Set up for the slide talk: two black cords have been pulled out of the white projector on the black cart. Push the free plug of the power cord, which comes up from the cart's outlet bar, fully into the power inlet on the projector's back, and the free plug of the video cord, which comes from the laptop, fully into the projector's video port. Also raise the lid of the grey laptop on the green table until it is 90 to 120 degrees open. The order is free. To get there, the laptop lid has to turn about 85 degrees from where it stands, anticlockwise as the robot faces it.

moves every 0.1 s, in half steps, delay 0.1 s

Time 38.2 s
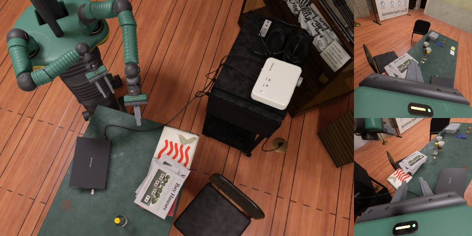C569 R398840411541564435415500447038e304798411 L442827362508555417400500490000e423766492

B499466486
B500477491
B500489496
hold
hold
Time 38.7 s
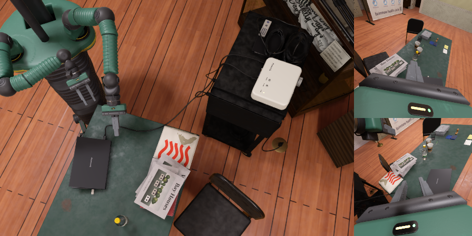C569 R380840402538564434413501450038e292798407 L423827352505555417400500494000e413767485

hold
hold
hold
hold
hold
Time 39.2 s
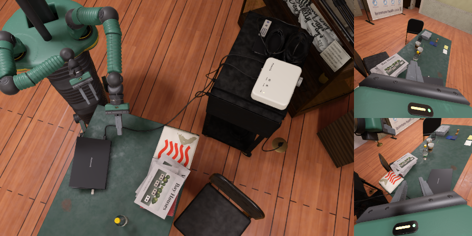C569 R383840404538564433413500450038e291798407 L426827353505555417400499494000e413767485

hold
hold
hold
R486508494500494502462 L488512508500502500500
R471522481502488502500 L470532515500506500500
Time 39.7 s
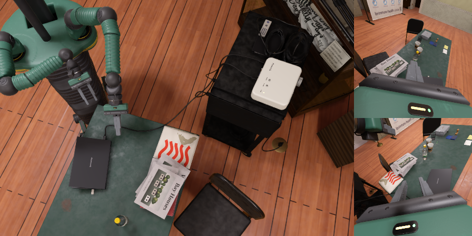C569 R383840403538564433413500450038e291799407 L425827353505555417400499494000e412767485

R449540464504480504500 L447558524502510502500
R432556450504472506500 L431578532504512502500
R422570443504468506500 L421592539504514502500
R420578443504466506500 L415598543504516502500
R424584444504466508500 L414600545502516502500e477504461
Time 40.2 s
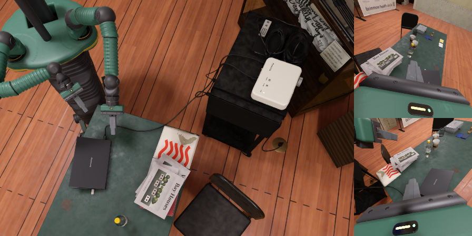C569 R368856391548568445427497432000e257806401 L410847361495557418400497504000e408764481

R426586446504468508500 L416600547502516500500e481516457
R430588448504470506500 L420600549504514500500
R432590450504472504500 L420598549504514500500
R432592452504474502500 L418596547502516500500
R429592454502476502500e453506521 L416596547502516500500
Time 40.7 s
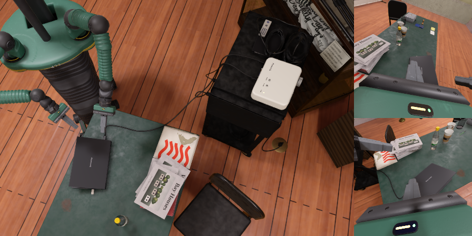C569 R349880376557573463449496414000e232812407 L388875373484558420402497518000e403770468

R429592458502476500500e468498515 L416594549502514498500
R429592462502476496500 L418594551502514498500
R427590468500480492500 L420592549500514498500
R427586468498482490500 L420590549500516498500e487580460
R423580470497484484500e575466470 L420590549500516498500e485586464
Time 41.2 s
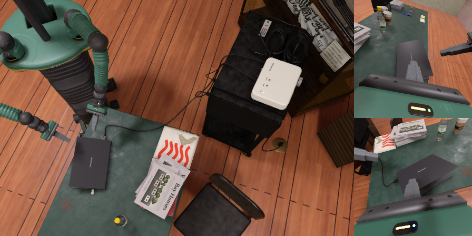C569 R331904366565572476466498406000e229809409 L368898384475559424405498530000e400784458

R423570470495486482500 L422594550502514498500e481590467
R450580494498488486500 L423592544500514498500e471596469
R484580499500494490500 L429588534500512498500
R508566502 L446580506500508498500
R518546505 L463570477
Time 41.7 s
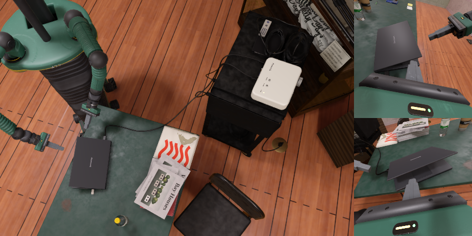C569 R316926360577562482477500403000e240816405 L347924395466560428409500543000e394808449

R514524504 L477556469
R506506502498500500500 L487540476
R502496502 L494518486
hold
hold
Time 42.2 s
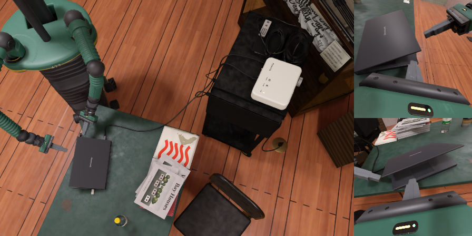C569 R319933360577561482478500403000e243824405 L341938388465560428410500544000e387822447

hold
L502498502
hold
R502496504
R504496504
hold
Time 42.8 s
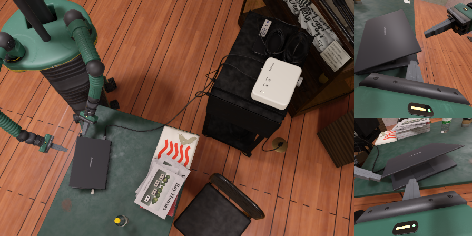C569 R319933360577561482477500403000e243824405 L341938388465560428410500544000e387822447

hold
R502496502
hold
R506498504 L498500498
R516504507 L492510488500502500500
R528512507500502500500 L487522478
R534514505 L483528467
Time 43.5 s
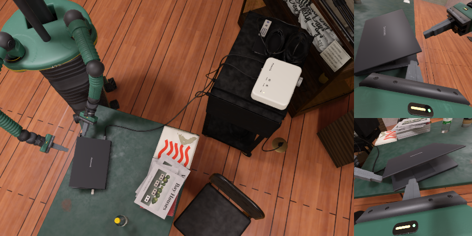C569 R321934361577561482477500403000e244824405 L340939387465560428410500544000e386824447

R536512503 L483528465
R536508503 L489520468
R532504503 L499516474500500500500
R532500503 L500514488
R526496503 L500512498
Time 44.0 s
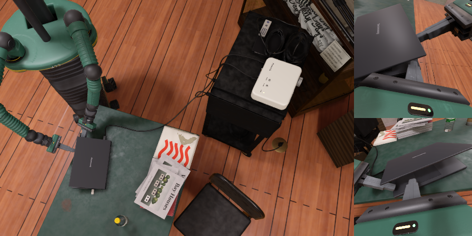C569 R329937361577561482477500403000e249829405 L337946378464560429411500545000e381832447

R518488503 L500512502
R510482500 L500520506
R508480500 L502526508
R508480498 L502530508
R512474498 L502532510
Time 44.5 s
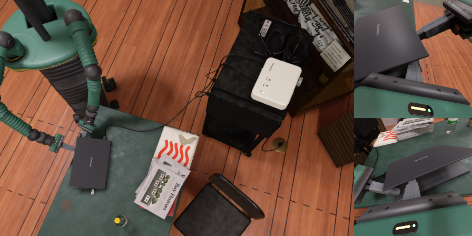C569 R333935361576562481476500403000e251828405 L337947376464558427411501545000e380835448

R516464499
R524450497
R532440497 L500532514
R540434497
R546436497
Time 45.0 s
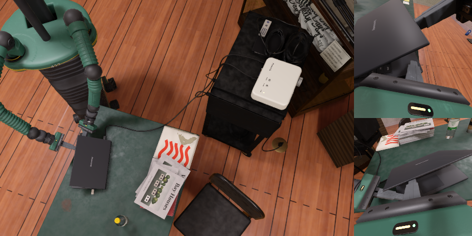C569 R338926361576562481476500403000e250821403 L337947376464557426410501544000e380836448

R552438498
R556442496
R562446496
R566450496
R570458498
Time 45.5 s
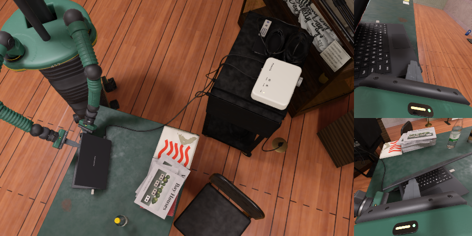C569 R352910361576562481476500403000e256810401 L336947376464557426410501544000e380836448

R574464496
R578472497
R580476495
R580482495
R580490495
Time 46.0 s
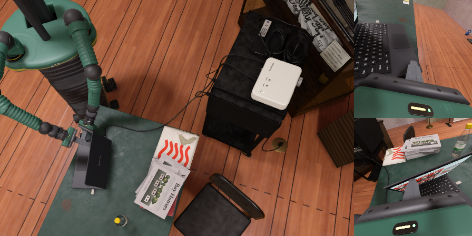C569 R370901360577562481477500403000e271806402 L336947376464557426410501544000e380836448

R582496495
R582502493
R580508493
R576512494
R564516494
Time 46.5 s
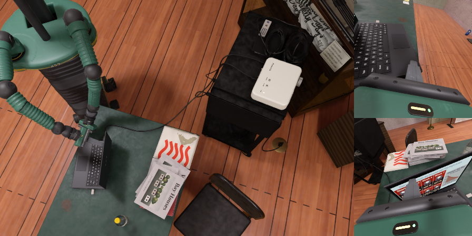C569 R387900360577561482477500403000e288807405 L337947376464557426410501544000e380836448

R548514496
R526510495
hold
hold
R490502498 L502518512
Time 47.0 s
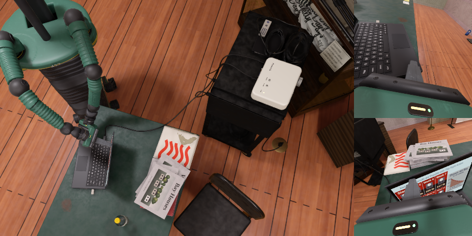C569 R397902360577561481477500403000e298811410 L337947376464557426410501544000e380836448

R474498499500500502540 L504504514
R452490498500500502540 L504478512
R434480500500500500540 L504452512504500498540
R416466497500500500540 L509434520502500498540
R406460491500500500540 L513432532500500500540
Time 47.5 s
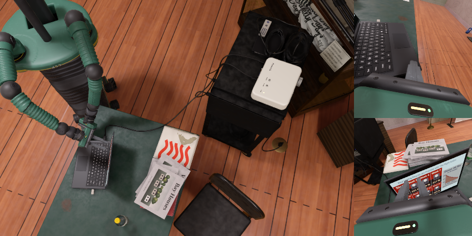C569 R386900359576562481476500403041e282804404 L338941379464560428410500545012e384825446

R406462487500500500532 L522428551500500500540
R416468487 L532426565500502500540
R436476490 L534432565500502500532
R458484495 L530440557
R480492499 L523456543
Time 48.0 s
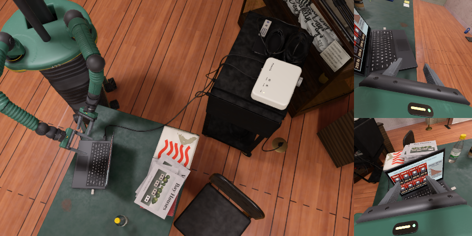C569 R366891355577561481476499403080e268794403 L345923393464561429411500545080e393806449

L515470529
L508484514
hold
R500498502
hold
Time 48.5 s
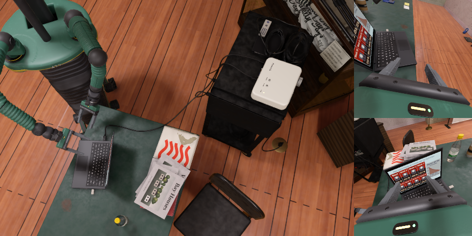C569 R364890355576562481476500403080e268793403 L348918398464560429411500545080e395802450

hold
hold
R498498502 L502500502
hold
hold
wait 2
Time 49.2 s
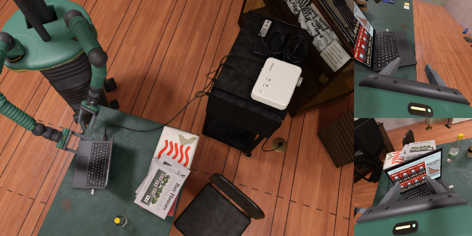C569 R364891354576562481476500403080e268793403 L348918398464560429411500545080e395802450

hold
hold
hold
hold
hold
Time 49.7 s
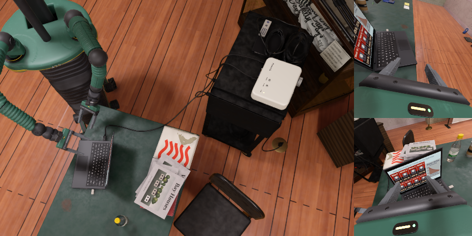C569 R364891354576562481476500403080e268793403 L348918398464560429411500545080e395802450

done
